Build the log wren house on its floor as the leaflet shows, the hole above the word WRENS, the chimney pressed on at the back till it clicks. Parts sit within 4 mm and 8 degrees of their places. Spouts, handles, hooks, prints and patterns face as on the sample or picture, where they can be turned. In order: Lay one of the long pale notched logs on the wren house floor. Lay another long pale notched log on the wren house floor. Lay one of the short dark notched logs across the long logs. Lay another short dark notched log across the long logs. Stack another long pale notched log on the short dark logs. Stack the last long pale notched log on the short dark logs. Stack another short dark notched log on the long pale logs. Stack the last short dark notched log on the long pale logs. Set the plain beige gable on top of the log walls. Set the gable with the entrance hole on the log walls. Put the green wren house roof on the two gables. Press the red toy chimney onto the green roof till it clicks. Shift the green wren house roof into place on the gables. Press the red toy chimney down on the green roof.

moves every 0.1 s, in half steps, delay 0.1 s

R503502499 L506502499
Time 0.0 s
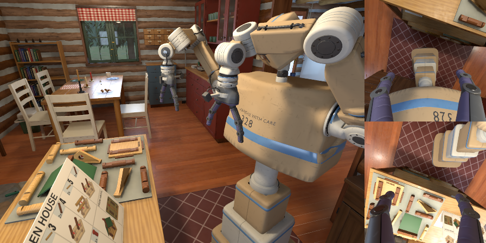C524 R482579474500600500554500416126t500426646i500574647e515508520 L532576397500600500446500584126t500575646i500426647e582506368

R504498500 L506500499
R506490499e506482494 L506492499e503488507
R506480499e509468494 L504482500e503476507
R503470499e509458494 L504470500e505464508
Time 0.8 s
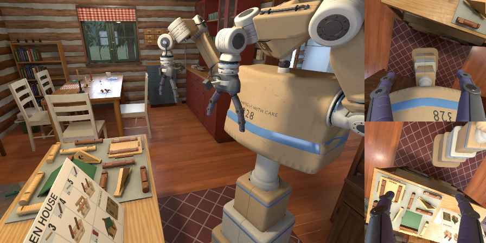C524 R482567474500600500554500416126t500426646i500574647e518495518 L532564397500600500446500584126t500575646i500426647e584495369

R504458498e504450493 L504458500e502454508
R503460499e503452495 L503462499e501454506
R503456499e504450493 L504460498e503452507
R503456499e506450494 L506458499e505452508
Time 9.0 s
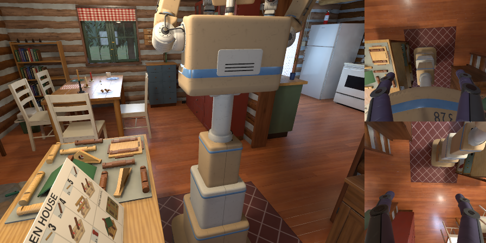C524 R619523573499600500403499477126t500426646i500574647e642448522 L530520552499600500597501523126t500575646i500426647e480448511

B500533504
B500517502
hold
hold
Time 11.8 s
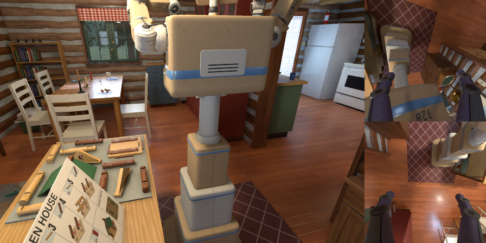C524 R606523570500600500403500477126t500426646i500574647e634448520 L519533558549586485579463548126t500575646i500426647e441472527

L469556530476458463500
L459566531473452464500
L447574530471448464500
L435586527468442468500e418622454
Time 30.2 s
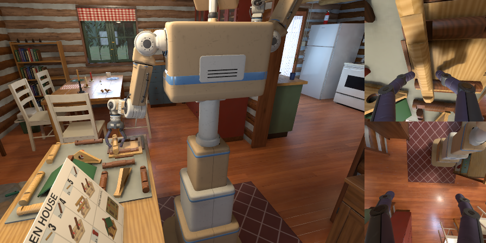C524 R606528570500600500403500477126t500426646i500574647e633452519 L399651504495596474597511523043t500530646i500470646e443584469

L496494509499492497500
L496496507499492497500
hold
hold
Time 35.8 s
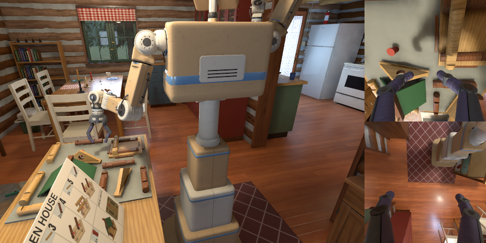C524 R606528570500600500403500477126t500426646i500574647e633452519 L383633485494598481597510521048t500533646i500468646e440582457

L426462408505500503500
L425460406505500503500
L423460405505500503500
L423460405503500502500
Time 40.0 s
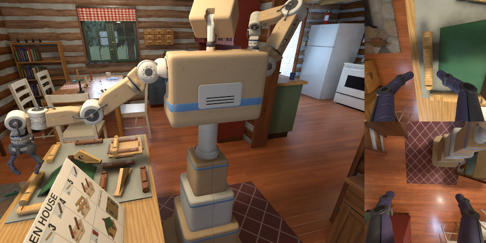C524 R606558570500600500403500477126t500426646i500574647e634482520 L333637422488599497597512523048t500533646i500468646e402581449

R503544499e495540497 L503542499e498542499
R503534499e491536492 L501532498e498538499
R502520497e491522492 L501520498e498526499
hold
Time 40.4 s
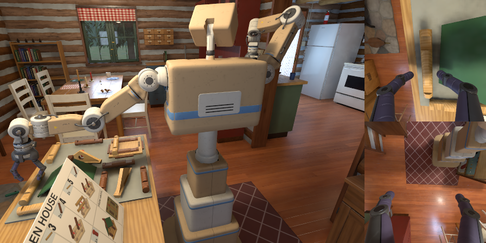C524 R606566570500600500403500476126t500426646i500574647e633490520 L333645422488599497597512523048t500533646i500468646e402590449

hold
hold
hold
hold
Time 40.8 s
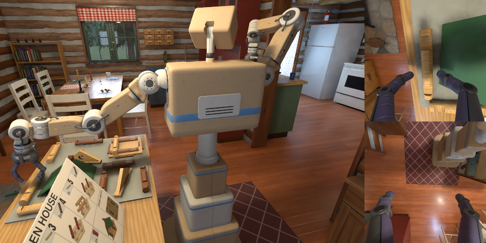C524 R606567570500600500403500477126t500426646i500574647e633491519 L333646422488599497597512523048t500533646i500468646e402591449

L502512497t500496500i500505500
L502524497502498501500
L502534497t500496500
L501538498t500496500i500505500
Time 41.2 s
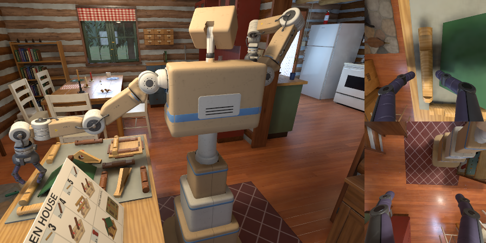C524 R606567570500600500403500477126t500426646i500574647e633491519 L333649422488599497596512524041t500529646i500471646e402591449

L501534498t500496500
L501524498t500496500i500504500
L501514498t500496500i500504500
Lt500496500i500504500
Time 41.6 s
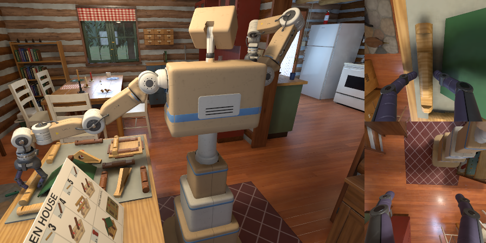C524 R606567570500600500403500477126t500426646i500574647e633491519 L333655422488599497596512524032t500525646i500476646e402591449

Lt500496500i500504500
Lt500499500i500501500
Lt500493498i500512496
Lt500484494i500525490
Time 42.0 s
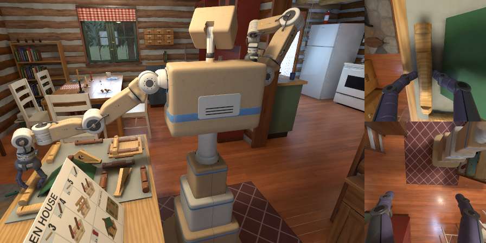C524 R606567570500600500403500477126t500426646i500574647e633491519 L333655422488599497596512524028t500522646i500478647e402591449

Lt500477490i500533484
hold
Lt500477490i500532485
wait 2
R503500499 L504498498
R503492499e497486498 L502490497e498486499
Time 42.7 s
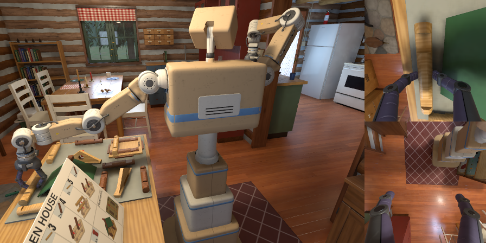C524 R606567570500600500403500477126t500426646i500574647e633491519 L333655422488599497596512524024t500521645i500480646e402591449

R504480498e497472498 L501476498e498470499
R504466498e498458496 L501462498e498456499
R504456498e495452497 L503454499e500454500
R502446497e490448494 L503444499e500454500
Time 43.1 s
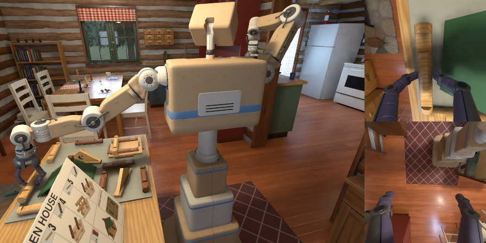C524 R606562570500600500403500477126t500426646i500574647e633487519 L333650422488599497596512524024t500521645i500480646e402586449

R502446497e490448494 L501444498e498454499
R502456497e493452496 L501454498e499454497
R503462499e497456498 L503462499e498454499
R503460499e497454498 L503458499e498454499
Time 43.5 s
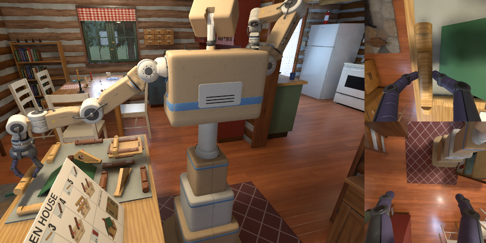C524 R606552570500600500403500477126t500426646i500574647e632477519 L332640422488599497596512524024t500521645i500480646e402577449

R503458499e497454498 L503456499e498454499
R504460498e495452497 L502456497e499454497
R504462498e495454497 L502458497e498454499
R504462498e497454498 L501458498e498454499
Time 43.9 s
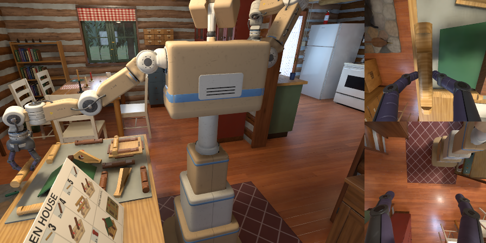C524 R606543570500600500403500477126t500426646i500574647e632468519 L333631422488599497596512524024t500521645i500480646e402569449

R504460498e497454498 L503458499e498454499
R504458498e495452497 L503456499e498454499
R504458498e497454498 L503458499e498454499
R503462499e497454498 L501460498e498452499
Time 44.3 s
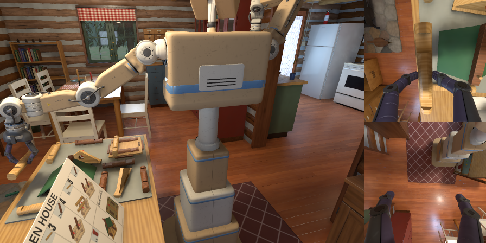C524 R606534570500600500403500477126t500426646i500574647e632459519 L333622422488599497596512524024t500521645i500480646e402560449

R501468498e500456500 L502464497e498452499
R502478497e502464501 L502476497e498460499
L503490499
hold
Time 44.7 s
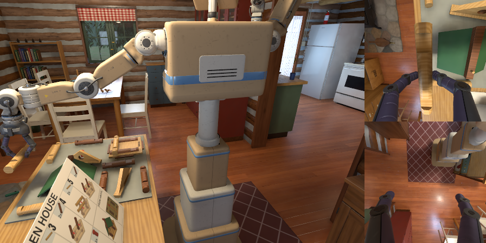C524 R605526570500600500403500477126t500426646i500574647e633451519 L333615422488599497596512524024t500521645i500480646e402551448

hold
hold
hold
L509502504
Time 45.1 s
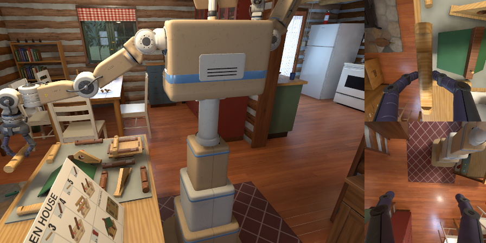C524 R605526570500600500403500477126t500426646i500574647e633451519 L333614422488599497596512524024t500521645i500480646e402550449

L521506516
L539514535
L557520556501500498500
L574526574
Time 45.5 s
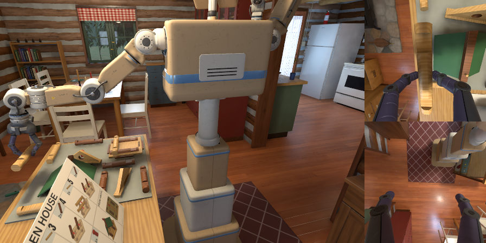C524 R605526570500600500403500477126t500426646i500574647e633451519 L338616427488599497596512524024t500521645i500480646e407558451

L585530586
L590530589501500498500
R504502498 L592532590
L594534591
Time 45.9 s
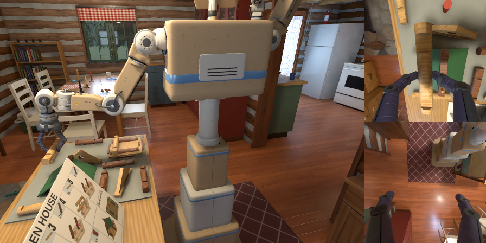C524 R606526570500600500403500477126t500426646i500574647e633451519 L357622447488599497596512524024t500521645i500480646e429577459

L591534587
L593534588
L592532590501500498500
L590532589
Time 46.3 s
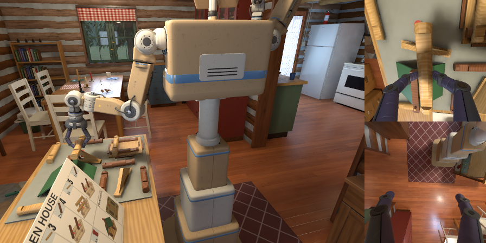C524 R606526570500600500403500477126t500426646i500574647e633451519 L375628466489599497597512523024t500521645i500480646e447583461

L590534589
L590536589502500497500
L590534586
L590534589
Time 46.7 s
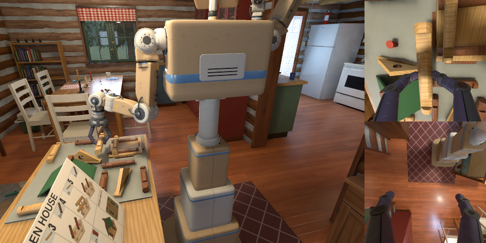C524 R606526570500600500403500477126t500426646i500574647e633451519 L391634482490599497597511523024t500521645i500480646e457584458

L589534588
L589534588501500498500
L586532584
L576528575
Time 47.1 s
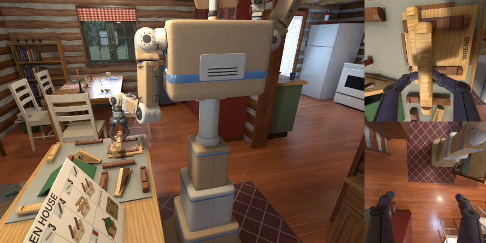C524 R606526570500600500403500477126t500426646i500574647e633451519 L410640501490599497597510523024t500521645i500480646e460584453

L563526562501500498500
L542522541
L524518522501500498500
L511512509
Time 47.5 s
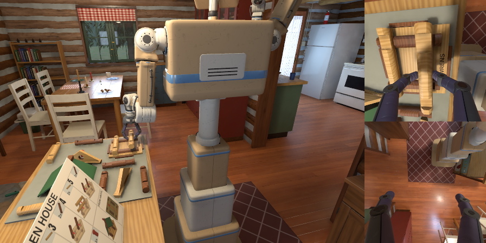C524 R606526570500600500403500477126t500426646i500574647e633451519 L422645513491600497597510523024t500521645i500480646e457584455

hold
hold
hold
hold
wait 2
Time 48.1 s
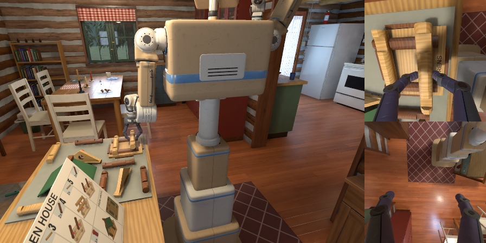C524 R606526570500600500403500477126t500426646i500574647e633451519 L423646514491600497597509523024t500521645i500480646e457584456

L495502497
hold
L497504498
hold
hold
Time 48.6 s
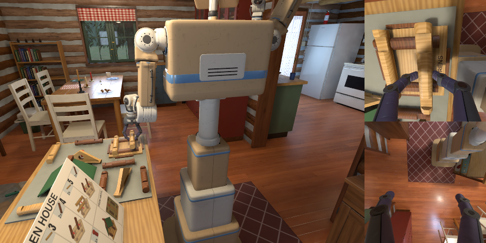C524 R606526570500600500403500477126t500426646i500574647e633451519 L422646514491600497597509524024t500521645i500480646e458584456

L500510500501500498500
L500518500
L501522498
L501520498
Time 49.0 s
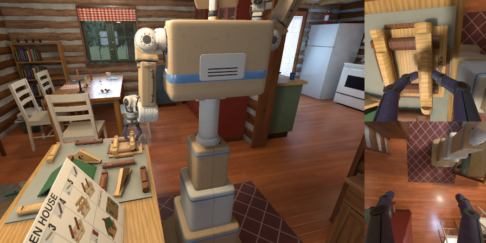C524 R606526570500600500403500477126t500426646i500574647e633451519 L422647514492600498597508524024t500521645i500480646e459584457

L501520498
L499520497
L499518497
L498514499
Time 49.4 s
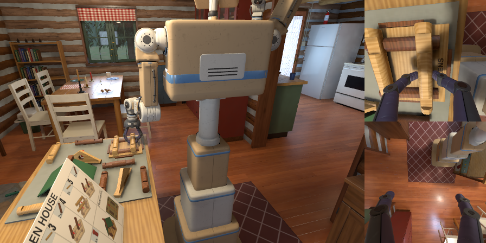C524 R606526570500600500403500477126t500426646i500574647e633451519 L423651514492600498597508524024t500521645i500480646e461585459

L499510497
L499506497
hold
hold
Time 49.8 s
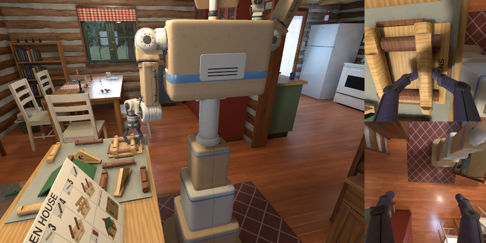C524 R606526570500600500403500477126t500426646i500574647e633451519 L422652514492600498597508524023t500520645i500480646e462585459

hold
Lt500488496i500517495
L499504497t500499500i500501500
Lt500502500i500498500
Lt500504500i500496500
Lt500510500i500490500
L498500499t500511500i500489500
L498490499t500507500i500492500
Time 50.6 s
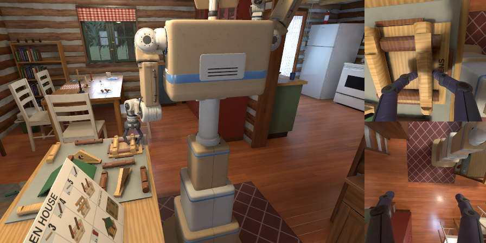C524 R606526570500600500403500477126t500426646i500574647e633451519 L422653514492600498597508524034t500526645i500475646e462585459

L498478496i500497500
L494464487499500497500
L488456474499498494500
L474458448499498490500
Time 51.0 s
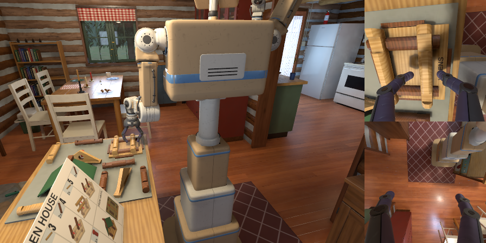C524 R606526570500600500403500477126t500426646i500574647e633451519 L422648513492600498597508523048t500533646i500468646e460584457

L458468418501500487500
L448482393501500487500
L446494384499500490500
L445502379497500493500
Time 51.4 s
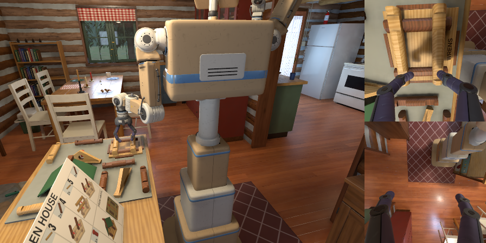C524 R606526570500600500403500477126t500426646i500574647e633451519 L414640495501600499597499524048t500533646i500468646e466584457

L451510376498500496500
L465514373
L478514367
L489514369498500503500
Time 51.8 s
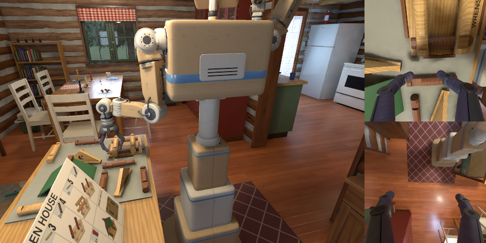C524 R606526570500600500403500477126t500426646i500574647e633451519 L406641473504600499597496524048t500533646i500468646e468584459

L497514365500502504500
L507516364500502504500
L512516367500500504500
L515514381
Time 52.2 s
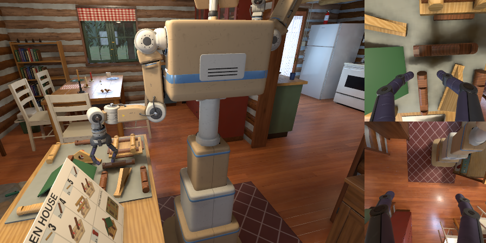C524 R606526570500600500403500477126t500426646i500574647e633451519 L405643447502600500597498524048t500533646i500468646e468585464

L516514401499500502500
L511514431
L507514459500500500500
L505510482
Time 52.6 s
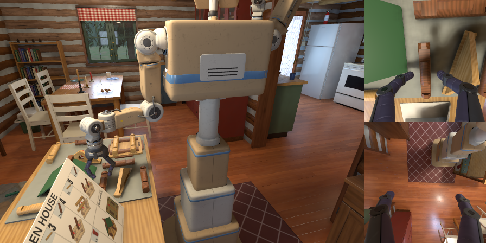C524 R606526570500600500403500477126t500426646i500574647e633451519 L408645427500600500597500524048t500533646i500468646e462585465

hold
L501504498
L499504497
hold
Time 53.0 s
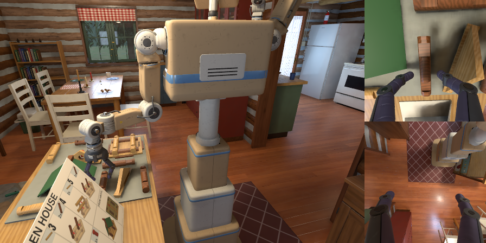C524 R606526570500600500403500477126t500426646i500574647e633451519 L409646425500600500597499524048t500533646i500468646e461585465

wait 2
L501514498t500496500i500505500
L501526498500502500500
L501534498t500496500
L501538498499500502500t500496500i500504500
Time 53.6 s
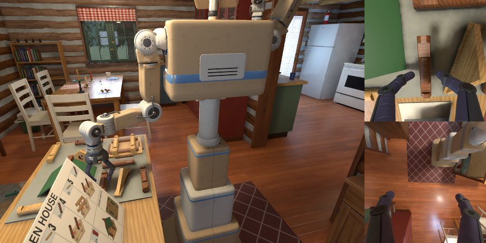C524 R606526570500600500403500477126t500426646i500574647e633451519 L409649425501600500597499523043t500530646i500471646e460585466

L501534498t500496500i500504500
L499526497t500496500i500504500
L499514497t500496500i500504500
Lt500496500i500504500
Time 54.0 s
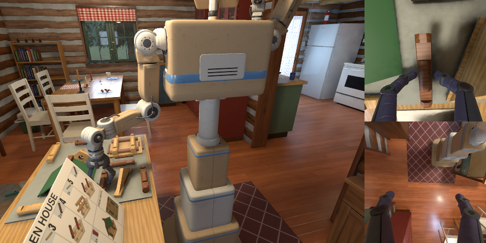C524 R606526570500600500403500477126t500426646i500574647e633451519 L409655425500600500597500523033t500525646i500475646e458585468

Lt500496500i500504500
Lt500496500i500504500
Lt500497499i500506498
Lt500488496i500519493
Lt500480491i500531485
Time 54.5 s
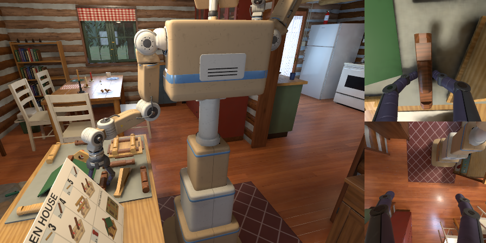C524 R606526570500600500403500477126t500426646i500574647e633451519 L409655425500600500597500523027t500522646i500478647e458585468

Lt500478490i500532484
Lt500477490i500533484
L502504497
hold
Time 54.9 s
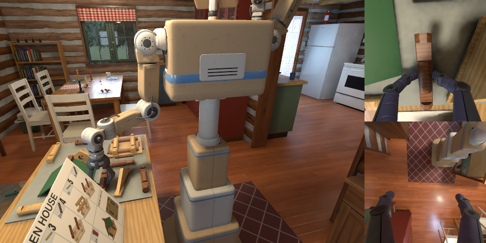C524 R606526570500600500403500477126t500426646i500574647e633451519 L409655425500600500597500523024t500520645i500480646e458585468

hold
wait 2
L499500497
L499492497
L499480502500502500500
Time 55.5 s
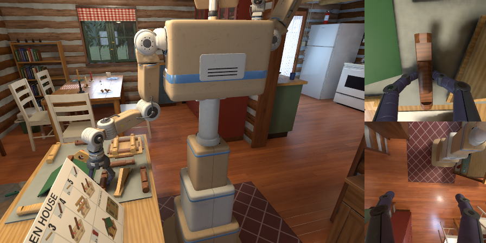C524 R606526570500600500403500477126t500426646i500574647e633451519 L409655425500600500597500523023t500520645i500480646e458585468

L495474516503508499500
L487470535503516499500
L481466559506528499500
L479464581506540499500
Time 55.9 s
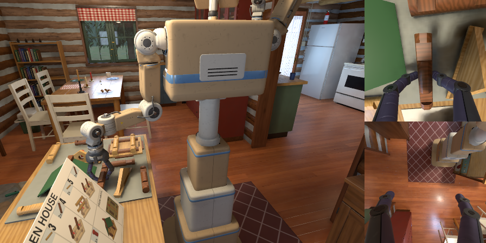C524 R606526570500600500403500477126t500426646i500574647e633451519 L407649430500600501599500516023t500520645i500480646e461585467

L482470602506548499500
L485474619503554499500
L492482623501554498500
L499488628500556500500
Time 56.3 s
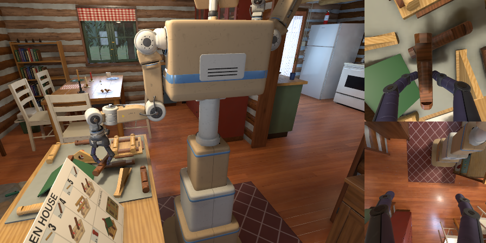C524 R606526570500600500403500477126t500426646i500574647e633451519 L404642452502600502598499481023t500520645i500480646e467585467

L503494628502558501500
L505498629502558501500
L504498626501556503500
L505500629501556503500
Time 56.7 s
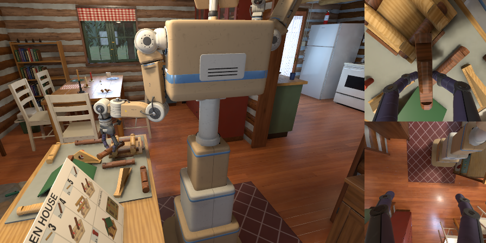C524 R606526570500600500403500477126t500426646i500574647e633451519 L404641478502600500583498445023t500520645i500480646e469585465

L505502629502558501500
L505502629502558501500
L504502624503556502500
L502504615503552502500
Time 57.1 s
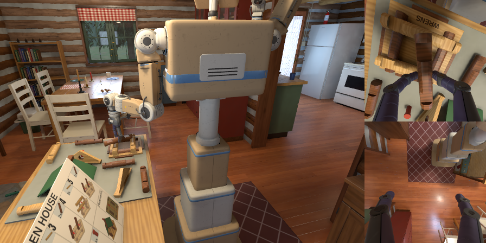C524 R606526570500600500403500477126t500426646i500574647e633451519 L406640505500600499555499416023t500520645i500480646e462585466

L501506598503546499500
L501506577503536499500
L500508552503524499500
L500508529502514501500
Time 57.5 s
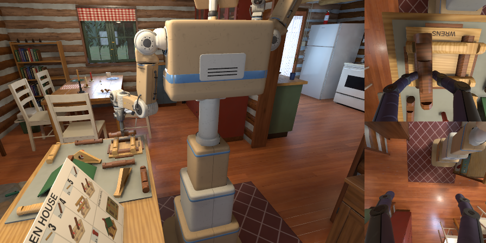C524 R606526570500600500403500477126t500426646i500574647e633451519 L406641525500600499526499403023t500520645i500480646e453584476

L500506512
L501504503
hold
hold
L499502497
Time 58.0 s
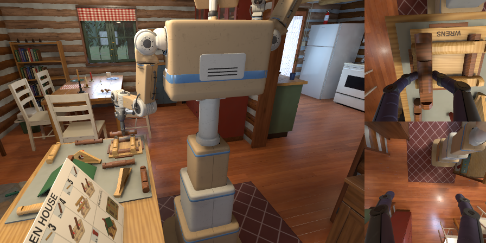C524 R606526570500600500403500477126t500426646i500574647e633451519 L406642527500600500524500403023t500520645i500480646e453584477

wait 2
L499510497
L501518498503500499500
L501522498
L501520498
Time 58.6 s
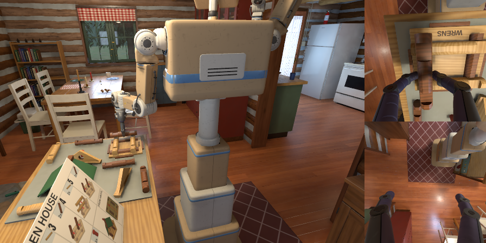C524 R606526570500600500403500477126t500426646i500574647e633451519 L406644527500600501524501403023t500520645i500480646e453584477

L499518497
L498516499
L498516499
L498514499
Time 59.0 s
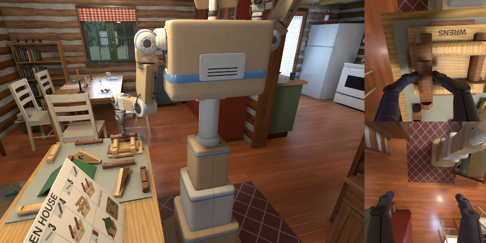C524 R606526570500600500403500477126t500426646i500574647e633451519 L406648527500600501524501403023t500520645i500480646e453584477

L499510497
hold
L501504498
hold
hold
